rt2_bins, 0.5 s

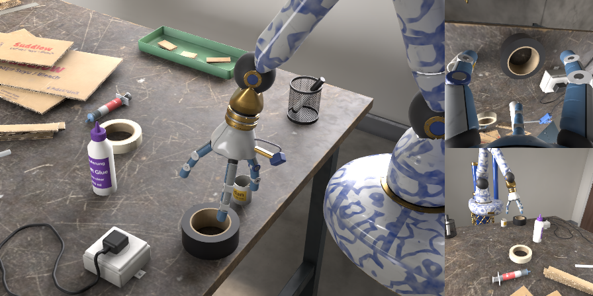R 385 218 113, 12 23 -97, 42 87 26, 142, tips 0 -82 147, 71 41 147, -71 41 147. Camera -119 1014 904, 43 -68 -59, -84 -54 1

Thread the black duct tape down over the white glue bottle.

0 119 122 120 127 128 140 0 128 128 128 128 128 128 128 128 128
